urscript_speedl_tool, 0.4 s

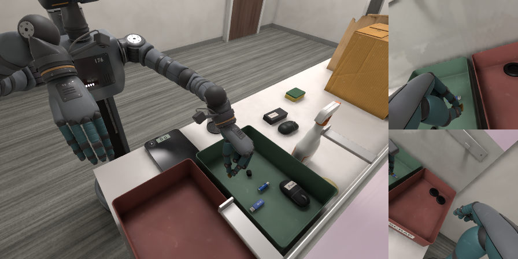R -211 324 318, 0 100 0, 59 0 -81, 96, tips 15 -12 123, 21 106 124, 4 106 125, -13 107 122, -28 104 102. L 117 492 348, -10 96 -26, -81 7 58, 0, tips 15 -38 125, 17 -52 126, 6 -44 66, -10 -42 59, -21 -41 54. Camera 634, 1 68 73, 100 -1 0

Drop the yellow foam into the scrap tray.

speedl(in_tool([-0.001, 0.000, 0.000, 0.00, 0.00, 0.00]), a=5) # right
rq_move(0) # right
set_thumb([0.000, 0.000, 0.000]) # right
set_index([0.000, 0.000, 0.000]) # right
set_middle([0.000, 0.000, 0.000]) # right
set_ring([0.000, 0.000, 0.000]) # right
set_little([0.000, 0.000, 0.000]) # right
speedl(in_tool([0.165, 0.072, 0.038, 0.02, -0.21, 0.66]), a=5) # left
rq_move(255) # left
set_thumb([0.000, 0.000, 0.000]) # left
set_index([0.000, 0.000, 0.000]) # left
set_middle([0.000, 0.000, 0.000]) # left
set_ring([0.000, 0.000, 0.000]) # left
set_little([0.000, 0.000, 0.000]) # left
